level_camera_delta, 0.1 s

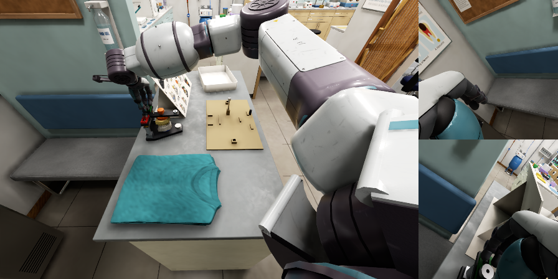R -302 425 645, 1 100 1, 2 -1 100, 33, tips 22 31 153, 34 85 155, 9 85 154. L -563 105 208, 0 100 1, 73 1 -68, 119, tips 22 14 152, 30 -130 154, 6 -130 154. Base. Head -47 45. Camera 571, 0 71 70, 100 0 0

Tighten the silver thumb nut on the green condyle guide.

R502500501499445501501t500500500i500500500m500500500 L500500500500500500500
